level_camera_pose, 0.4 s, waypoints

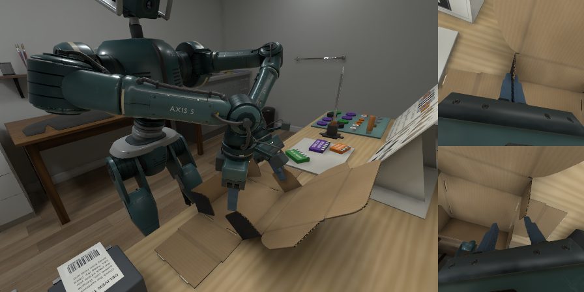R 19 313 405, -8 99 13, -22 11 -97, 55. L 177 360 552, 44 82 -37, -66 1 -75, 2. Base. Camera 1224, -2 41 91, 100 5 0
R505578351492599513478511403055 L544590388544582463434501425002 B500500500

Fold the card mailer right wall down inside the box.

R510578342478596520443504418040 L544590388545581462434501425000
